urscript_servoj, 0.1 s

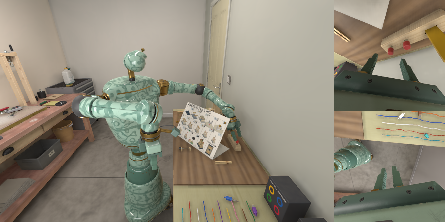R joints 118 26 -112 61 -102 110 -71, 586 -231 353, 0 0 -100, 91 -41 0, 17. L joints 76 67 -90 75 -114 53 1, 558 508 111, 44 2 -90, -5 100 0, 62. Torso joints 382. Base. Camera 964 -464 765, -71 57 -41, 65 76 -5
servoj([2.0647, 0.4573, -1.9635, 1.0623, -1.7741, 1.9171, -1.2323]) # right
rq_move(216) # right
servoj([1.3236, 1.1637, -1.5691, 1.3116, -1.9948, 0.9326, 0.0236]) # left
rq_move(112) # left
set_torso([0.382])
set_base([0.000, 0.000, 0.0000])

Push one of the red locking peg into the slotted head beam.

servoj([1.3054, 1.1559, -1.5690, 1.2980, -1.9928, 0.9104, 0.0332]) # left
set_base([0.000, 0.000, -0.0002])
